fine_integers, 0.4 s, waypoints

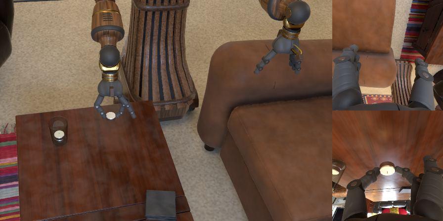R 477 -338 82, 34 -2 -94, 6 100 0, 31, tips 0 -26 145, 23 84 142, 0 23 146, -23 84 142. L 579 237 329, 0 0 -100, 0 -100 0, 126, tips 0 76 145, 23 -74 147, 0 -74 147, -23 -74 147. Camera 1582 -557 1267, -65 26 -71, 26 96 11
47699,-33767,8233,901,27924,-182,3078,0,-2566,14478,2303,8445,14226,0,2281,14623,-2303,8444,14227,57891,23741,32950,31411,0,-12,12610,0,7575,14485,2303,-7410,14652,0,-7410,14652,-2303,-7410,14652

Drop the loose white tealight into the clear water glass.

48549,-40534,13892,917,28034,-141,1698,0,-1685,14262,2303,7805,14531,0,975,14223,-2303,7804,14531,57885,23774,32967,31413,21,1,12610,0,7576,14485,2303,-7410,14652,0,-7410,14652,-2303,-7410,14652
